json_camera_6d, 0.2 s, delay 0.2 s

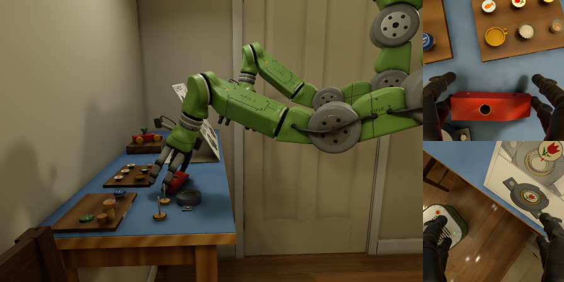R 92 -62 1007, -22 97 6, -60 -18 78, 126, tips 18 -74 147, 18 74 147, -18 74 147, -18 -74 147. L -117 92 756, -39 87 31, 25 -22 94, 108, tips 18 62 147, 18 -62 147, -18 -64 146, -18 64 146. Base. Camera 288, -3 -97 -23
{"right": {"position": [0.092, -0.062, 1.007], "rotation": [-0.768, -0.138, -0.626, -0.601, -0.181, 0.778], "gripper": 0.126, "thumb": [0.018, -0.074, 0.147], "index": [0.018, 0.074, 0.147], "middle": [-0.018, 0.074, 0.147], "ring": [-0.018, -0.074, 0.147]}, "left": {"position": [-0.117, 0.092, 0.756], "rotation": [-0.886, -0.446, 0.126, 0.247, -0.224, 0.943], "gripper": 0.108, "thumb": [0.018, 0.062, 0.147], "index": [0.018, -0.062, 0.147], "middle": [-0.018, -0.064, 0.146], "ring": [-0.018, 0.064, 0.146]}, "base": [0.000, 0.000, 0.000]}

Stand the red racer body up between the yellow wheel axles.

{"right": {"position": [0.092, -0.062, 1.007], "rotation": [-0.768, -0.138, -0.626, -0.601, -0.183, 0.778], "gripper": 0.126, "thumb": [0.018, -0.074, 0.147], "index": [0.018, 0.074, 0.147], "middle": [-0.018, 0.074, 0.147], "ring": [-0.018, -0.074, 0.147]}, "left": {"position": [-0.114, 0.082, 0.763], "rotation": [-0.732, -0.680, 0.028, 0.246, -0.226, 0.943], "gripper": 0.108, "thumb": [0.018, 0.062, 0.147], "index": [0.018, -0.062, 0.147], "middle": [-0.018, -0.035, 0.148], "ring": [-0.018, 0.035, 0.148]}, "base": [0.000, 0.000, 0.000]}
